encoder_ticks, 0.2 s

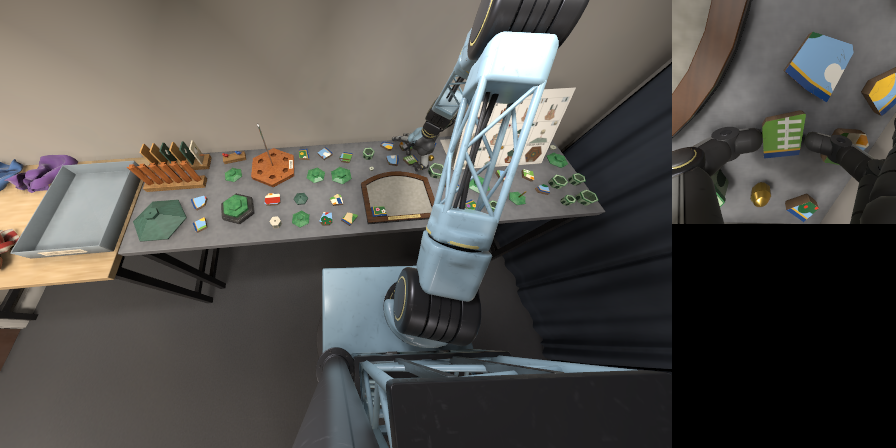R joints 13 43 -5 104 21 26 -55, 732 -171 10, 16 6 -99, 92 35 17, 46, tips 0 -36 158, 30 124 157, 0 33 160, -30 125 157. Torso joints 472. Base. Head -2 63. Camera 4 201 803, 45 -1 -89, -3 -100 0
2195,2537,1994,3237,2283,2349,1420,46,0,-36,158,30,124,157,0,33,160,-30,125,157,472,0,0,2048,2028,2764

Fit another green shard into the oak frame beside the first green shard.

2196,2537,1995,3238,2283,2346,1419,46,0,-36,158,30,124,158,0,33,160,-30,125,157,472,0,0,2048,2030,2765
